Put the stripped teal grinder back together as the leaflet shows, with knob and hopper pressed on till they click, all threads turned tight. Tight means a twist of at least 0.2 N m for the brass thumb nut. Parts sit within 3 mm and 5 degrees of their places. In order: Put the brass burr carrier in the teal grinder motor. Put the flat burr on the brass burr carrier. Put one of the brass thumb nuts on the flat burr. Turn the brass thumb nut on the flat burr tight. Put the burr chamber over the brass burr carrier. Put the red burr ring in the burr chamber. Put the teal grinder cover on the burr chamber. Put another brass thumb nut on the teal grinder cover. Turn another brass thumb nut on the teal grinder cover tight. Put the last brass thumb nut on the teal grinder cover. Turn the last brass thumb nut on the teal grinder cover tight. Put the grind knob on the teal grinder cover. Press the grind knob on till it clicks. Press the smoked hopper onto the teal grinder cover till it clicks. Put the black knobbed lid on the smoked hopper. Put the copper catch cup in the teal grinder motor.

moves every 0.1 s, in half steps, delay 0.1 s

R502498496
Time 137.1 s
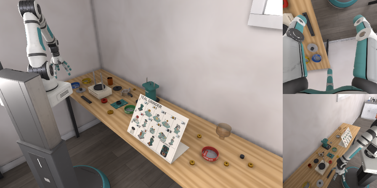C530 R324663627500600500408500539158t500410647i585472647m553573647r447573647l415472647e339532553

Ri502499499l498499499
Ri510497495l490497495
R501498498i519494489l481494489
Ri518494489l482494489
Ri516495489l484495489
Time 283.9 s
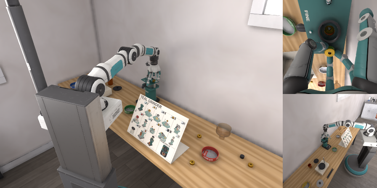C530 R520689625500600499595500467025t500480646i598469642m512517646r487517646l405469643e474601538

Ri503499498m503503500r498503500
R500496496t500498500m502502500
Rt500499500i507498495m501501500r499501500l493497495
R500496496t500499501m501501500l491497493
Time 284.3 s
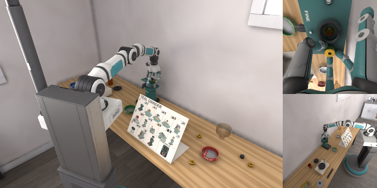C530 R519689625500600500595500468032t500477646i599468640m514519646r486520646l402468641e474600538

R500490496t500498501i505498496l489496491
R500482494500496500500i504498496
R500474494500484500500i504498496r500501500l493498494
R500472496500468500500t500501500i508497493m499500500r501499500l493498494
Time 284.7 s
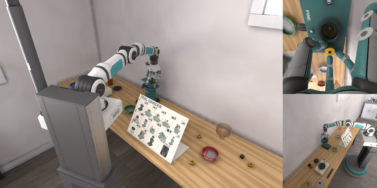C530 R520687625500600499595500470034t500475646i604466637m515520646r485520646l393465635e474598537

R499480497500442500500t500505500m497497500r503496500
R499494497500418500500t500508500m495494500r505493500
R500500496500408500500t500510500m494492500r506492500
R500498496502408501500t500508500m495493500
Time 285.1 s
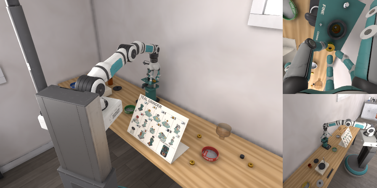C530 R519684625500600499598500518023t500481647i612464630m512517646r489516647l388464630e473596537

R500498496502408501500t500509495i499500500m496494496r505493496l501500501
R502498496500406500500t500501500i501500499m500499500r501499500l500500499
R501498498500406500500t500501501i501500499m499498501r501498501
R499498497500408500500t500504498i500501500m497496498r503496498l500500499
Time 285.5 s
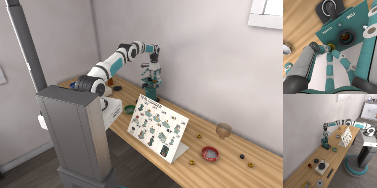C530 R520684625500600500564500577009t500488645i612463630m508511645r492510646l389464631e473596537

R500498496500408500500t500520487i494502505m489485489r511485488l501500501
R500496496500406500500t500500502i501500499m499499501r500500501l496499497
R499496497500406500500t500502499i500499500m496497498r504497498l497499497
R499500497500416500500t500498501i494502505m498500500r502499500l505502504
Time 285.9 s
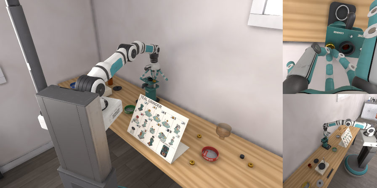C530 R520684625500600500508500600000t500495643i610465632m507506644r494506644l391465633e473596537

R499510497500458500500t500496502i502499499m500502501r500502501l497499497
R500516496500508500500t500495503l496499497
R500512496500554500500
R500508496500586500500
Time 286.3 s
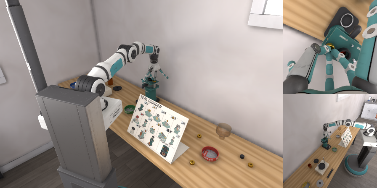C530 R520685625500600500476500597003t500491645i611464631m508507645r493507645l392465634e473597537

R500508496500598500500t500498502m499503502r500503502l497499497
R500508496500602500500t500497502m498503502
R500508496499602502500m498504502r500504502
R500508496499602502500
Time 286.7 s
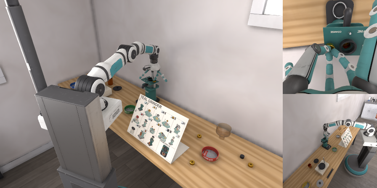C530 R519685625500600500542500591003t500491646i612463629m507507646r494507646l388464630e473597537

R500510494500602500500t500496502m498505502
R500510494500602500500r500505502
R500510496497602501500m498506502
R500510494497602501500t500496502r500503501
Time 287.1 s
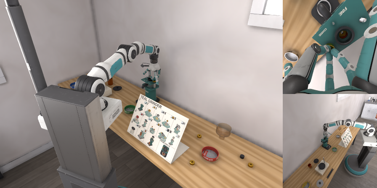C530 R519685625500600500596500529004t500490646i612463629m507507646r493507646l387463629e474598538

R500510494500600500500t500496502m498507502
R500508494500594500500r500503501
R500500494500560500500t500495502
R500492494500516500500m497508502r500502501
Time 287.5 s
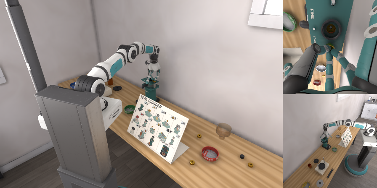C530 R520685625500600500595500467004t500490646i612463629m507507646r493508646l387463629e473598537

R500492494500462500500t500496502m499504501r501501500
R500494496500420500500t500501500m500499499
R500496496500400500500t500503499m501496499r501499499
R499496497500396500500
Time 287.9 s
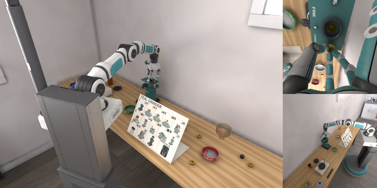C530 R520684625500600500600500497010t500486648i612463629m507512647r493510647l387463629e473596537

R499496497500396500500t500502499
R499498497500396500500
R500498496500396500500r501500500
R500498496500396500500
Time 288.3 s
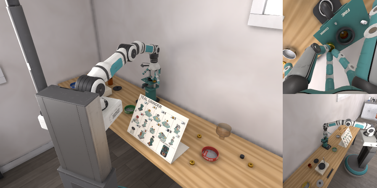C530 R520684625500600500579500561007t500489647i612463629m507510647r493509647l387464629e473596537

R500498496500396500500
R500498496500396500500
R499498497500396500500
R499498497500404500500
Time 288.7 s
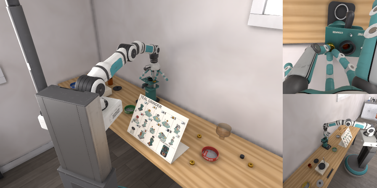C530 R520684625500600500504500600007t500489647i612463629m508510647r493509647l387463629e473596537

R499498497500440500500
R500498496500478500500
hold
hold
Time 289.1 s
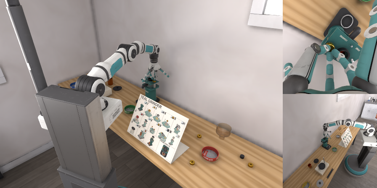C530 R519684625500600500467500594007t500489647i612463629m508510647r493509647l387463629e473596537

R501506498500512500500
R501514498500528500500
R500512496500558500500
R500510494500584500500
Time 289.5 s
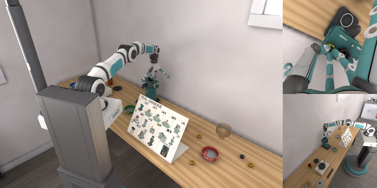C530 R519685625500600500476500597006t500489647i612463629m508508647r493509647l387463629e473597537

R500510496500598500500m498501500
R500510496499602502500
R500510496499602502500
R500510494498600499500
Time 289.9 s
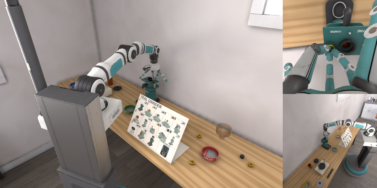C530 R520685625500600500551500586006t500489646i612463629m508508647r493509646l387463629e474598537

R500510494498600499500
R500510496500600500500m497502500
R500510496500602500500
R500510496499602502500
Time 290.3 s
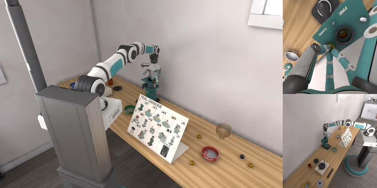C530 R520685625500600500596500529006t500489646i612463629m507508646r493509647l387463629e473598538

R500510496499600502500m497502500
R498508495500594500500
R498500495500560500500
R498492495500516500500r501500500
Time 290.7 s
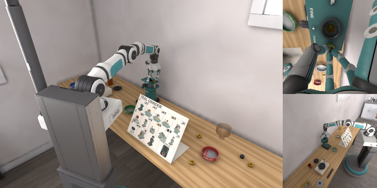C530 R520685625500600500594500467006t500489646i612463629m507508646r493509646l387463629e474598538

R500490496500460500500m499501500
R500492496500418500500
R500498496500400500500m500499500
R500498496500396500500
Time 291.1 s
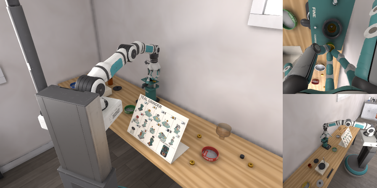C530 R520684625500600500600500497007t500489646i612463629m507510647r493509647l387463629e473597537

R499498497500396500500
R499498497499396502500
R500498496499396502500
R502498496502396501500
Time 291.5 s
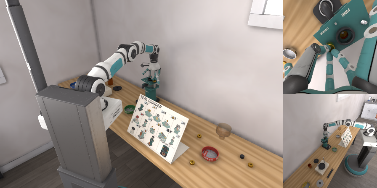C530 R519684625500600499579500561007t500489647i612463629m507509647r493509647l387463629e473597537

R502496496502396501500
R500498496500396500500
R499500497500396500500
R499500497500404500500
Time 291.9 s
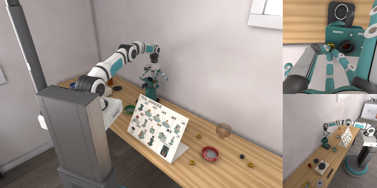C530 R520684625500600500504500600007t500489647i612463629m507509647r493509647l387463629e474597537

R500508496500450500500
R500514496500506500500
R499510497500554500500
R500510496500586500500m499501500
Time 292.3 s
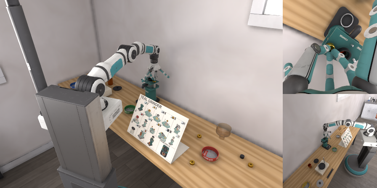C530 R520685625500600500481500598006t500489646i612463629m507508646r493509646l387463629e474598538

R500510496500600500500
R500510496500602500500
R500510496500602500500m498502500
R500510496500602500500
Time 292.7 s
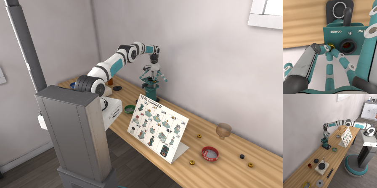C530 R520685625500600500550500586006t500489646i612463629m508508646r493509646l387463629e474598537

R500510496499602502500
R499510497499602502500t500499501
R499510497500602500500m499501501
R499510497500602500500
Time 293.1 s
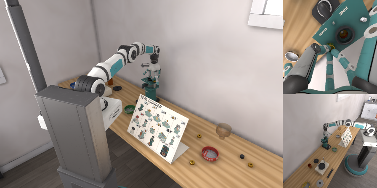C530 R520685625500600500592500538006t500489646i612463629m507508646r493509646l387463629e474598538

R499510497500602500500
R500508496500594500500m500501500
R500500496500560500500
R500492496500516500500t500498501
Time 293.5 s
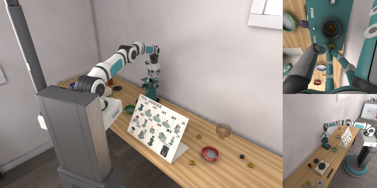C530 R520685625500600500595500467005t500490646i612463629m507508646r493509646l387463629e474598537

R499492497500462500500
R499492497500420500500t500499500m499500500
R500496496500400500500t500501499
R500496496500402500500
